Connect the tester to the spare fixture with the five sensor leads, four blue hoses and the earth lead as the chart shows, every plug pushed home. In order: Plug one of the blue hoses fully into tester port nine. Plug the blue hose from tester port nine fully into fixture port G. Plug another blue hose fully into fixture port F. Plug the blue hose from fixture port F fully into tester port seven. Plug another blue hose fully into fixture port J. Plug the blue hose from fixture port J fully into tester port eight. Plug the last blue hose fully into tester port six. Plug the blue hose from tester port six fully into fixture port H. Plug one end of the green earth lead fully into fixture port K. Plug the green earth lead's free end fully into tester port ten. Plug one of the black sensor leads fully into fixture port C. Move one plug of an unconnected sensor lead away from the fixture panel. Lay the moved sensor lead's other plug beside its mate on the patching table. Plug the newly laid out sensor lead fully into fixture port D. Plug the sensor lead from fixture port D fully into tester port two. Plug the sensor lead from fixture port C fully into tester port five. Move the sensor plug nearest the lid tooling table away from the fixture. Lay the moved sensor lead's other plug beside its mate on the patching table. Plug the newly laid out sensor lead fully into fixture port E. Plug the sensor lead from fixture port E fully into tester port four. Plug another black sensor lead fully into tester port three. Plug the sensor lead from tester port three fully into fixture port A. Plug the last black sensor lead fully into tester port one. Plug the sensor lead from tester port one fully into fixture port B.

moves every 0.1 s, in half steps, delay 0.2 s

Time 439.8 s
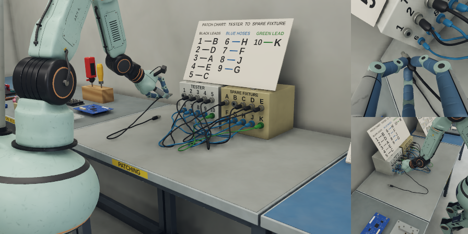C515 R488575607559558556468580449009t500488647i512504645m487504645e439460537

R528516511
R516512513498502499500
hold
hold
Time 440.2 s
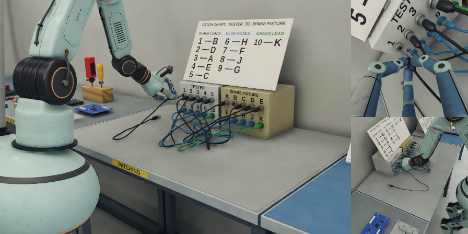C515 R495577605563559551469579447009t500488647i512504645m487504645e441461537

hold
R507494503503498499500
R513490505
R510494506
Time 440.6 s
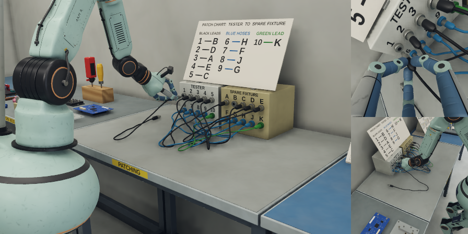C515 R495577605563559551469579447009t500488647i512504645m487504645e442462538

R504502506
R502506507
R502504507
R502502505
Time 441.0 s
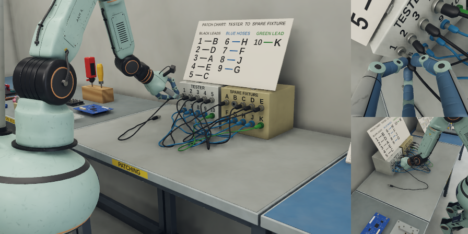C515 R497576607563558551469579447009t500488647i512504645m487504645e442462538

hold
R504500501
R503500503
R503500503
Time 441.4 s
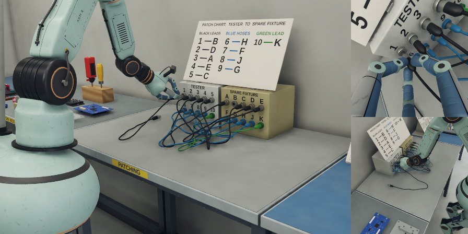C515 R497577607563558551469579447009t500488647i512504645m487504645e443462539

hold
hold
R507500505
R510498508
R508498507
